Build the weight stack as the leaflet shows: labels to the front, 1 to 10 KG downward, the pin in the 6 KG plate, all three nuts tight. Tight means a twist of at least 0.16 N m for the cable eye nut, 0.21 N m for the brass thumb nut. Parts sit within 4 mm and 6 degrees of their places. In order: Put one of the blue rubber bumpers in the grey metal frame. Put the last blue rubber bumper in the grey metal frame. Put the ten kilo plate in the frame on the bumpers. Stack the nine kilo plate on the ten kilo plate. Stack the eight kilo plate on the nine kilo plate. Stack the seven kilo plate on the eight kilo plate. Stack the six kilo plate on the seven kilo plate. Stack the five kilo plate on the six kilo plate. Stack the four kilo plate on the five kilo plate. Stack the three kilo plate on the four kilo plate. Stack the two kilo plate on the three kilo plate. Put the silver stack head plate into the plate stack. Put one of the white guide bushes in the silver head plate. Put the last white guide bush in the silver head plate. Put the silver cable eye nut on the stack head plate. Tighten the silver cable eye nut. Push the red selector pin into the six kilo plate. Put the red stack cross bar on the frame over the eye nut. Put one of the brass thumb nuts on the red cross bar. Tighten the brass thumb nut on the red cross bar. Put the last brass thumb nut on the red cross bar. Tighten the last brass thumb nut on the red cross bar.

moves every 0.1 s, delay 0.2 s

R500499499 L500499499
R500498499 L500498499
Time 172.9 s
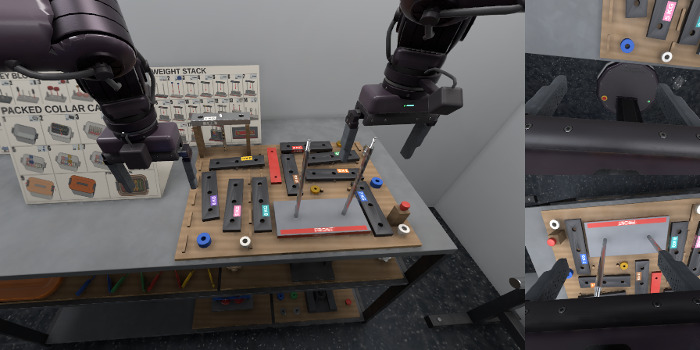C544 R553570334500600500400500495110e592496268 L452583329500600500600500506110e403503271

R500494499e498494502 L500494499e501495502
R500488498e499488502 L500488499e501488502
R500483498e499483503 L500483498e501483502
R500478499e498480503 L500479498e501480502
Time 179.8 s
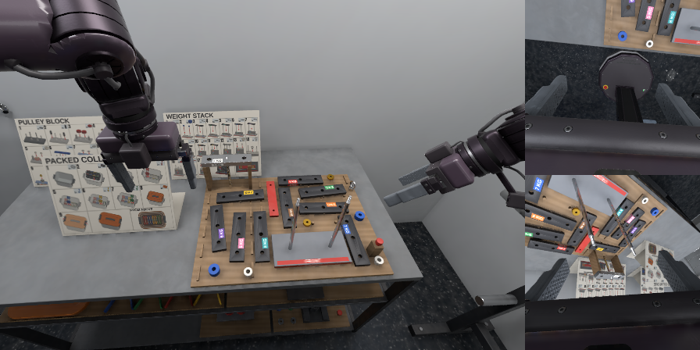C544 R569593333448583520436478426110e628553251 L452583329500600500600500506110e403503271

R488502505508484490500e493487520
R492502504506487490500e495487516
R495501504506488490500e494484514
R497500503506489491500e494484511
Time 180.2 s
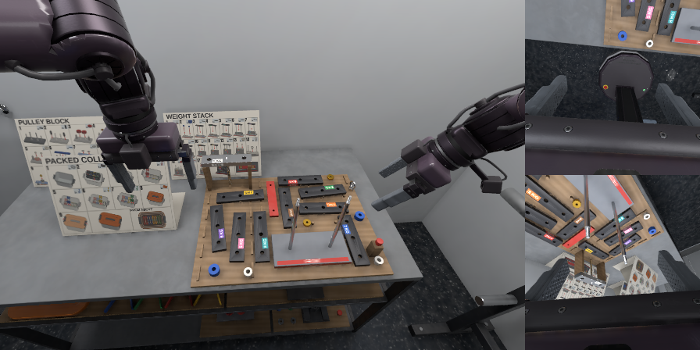C544 R564595336455588518455495411110e626547259 L452583329500600500600500506110e403503271

R499499503505490491500
R501499502504491492500e494487510
R502499502504492492500
R502498502504494493500e494486506
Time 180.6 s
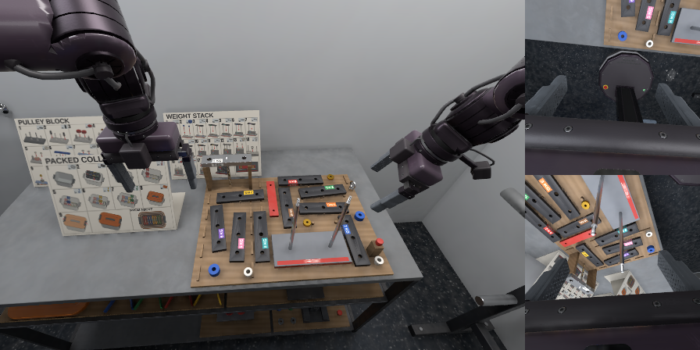C544 R563595338465592518471508405110e624541262 L452583328500600500600500506110e403503271

R502498501503495494500
R503498501502495495500
R503498501502496496500
R502498501502498496500e496490503
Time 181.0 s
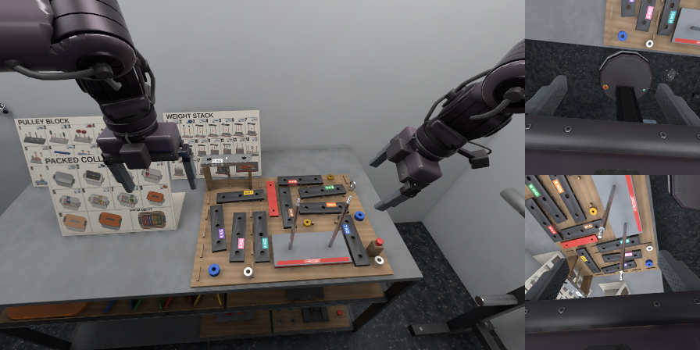C544 R565595339473594520482515403110e623537264 L452583328500600500600500506110e403503271

R501498500501499497500
R500499498500499499500
hold
R499499499
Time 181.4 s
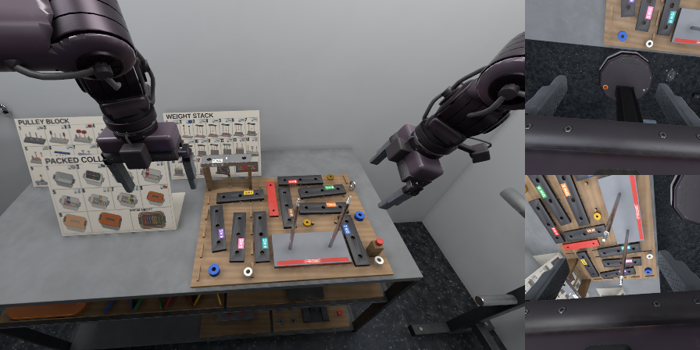C544 R566595340477595520486517403110e622535264 L452583329500600500600500506110e403503271

hold
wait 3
R498499497
R498498497
hold
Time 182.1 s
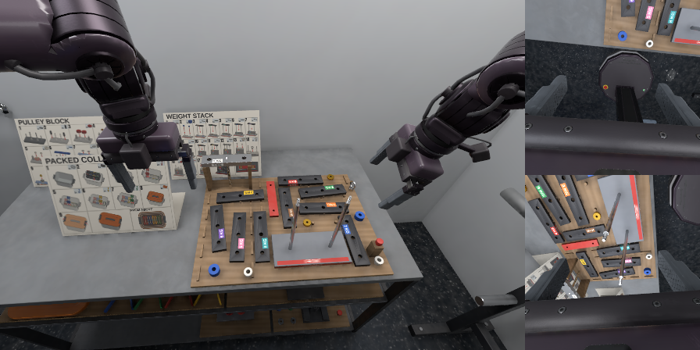C544 R566595340477595520486517402110e622535264 L452583328500600500600500506110e403503271

hold
L498500499501501500500
L493502499502507500500
L487504499503514500500
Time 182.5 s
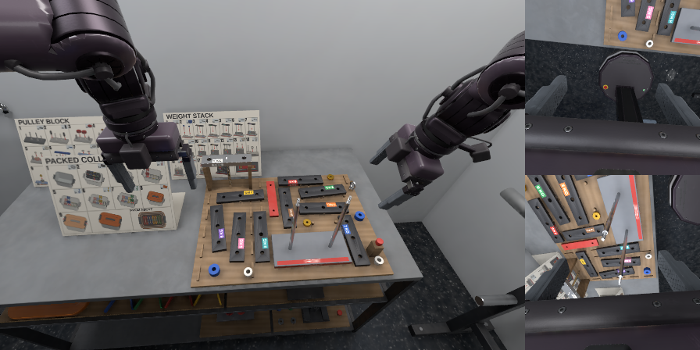C544 R566594340477595520486517402110e622535264 L452583329500600500600500505110e403503271

L482505500505520499500
L479506500506523499500
L478506500506524500500e485505485
L479507501506525500500
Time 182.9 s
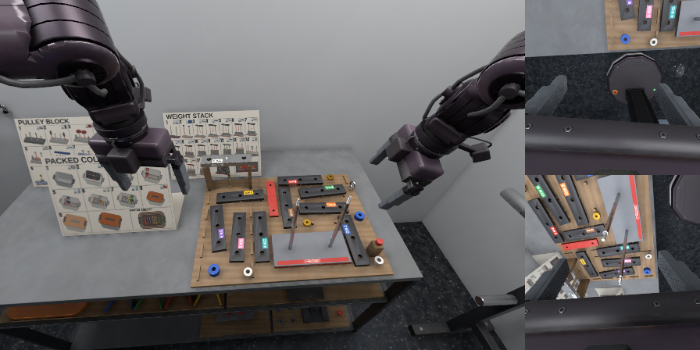C544 R566594340477595520486517402110e622535264 L446585329501600506598500481110e396506266

L480506501507525500500e479515489
L480506500507525500500e477519489
L479507500506525500500e479520488
L479507500506524500500e480523489
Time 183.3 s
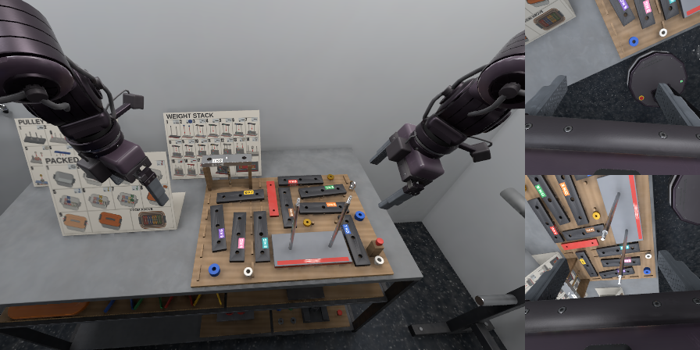C544 R566594340477595520486517402110e622535264 L437588330506599514584503445110e386512260

L480506500506524500500e481525489
L480506500506525500500e482526489
L480506500506525500500
L482506500506523500500
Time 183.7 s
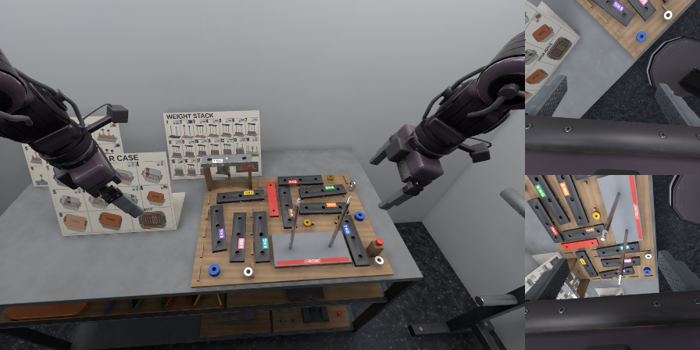C544 R566594340477595520486517402110e622535264 L428591331513597520557509418110e377523254

R500500498 L486505499505519500500
L489503499504514500500e494515496
L494501499502507500500e496510499
Le500502502
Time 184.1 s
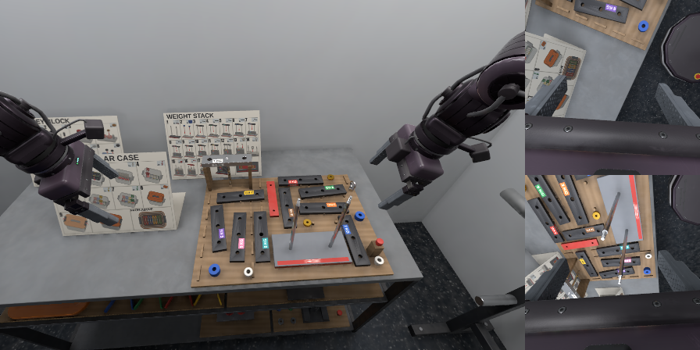C544 R566594340477595520486517402110e623535264 L421594332521595522528516405110e373531249

hold
hold
hold
hold
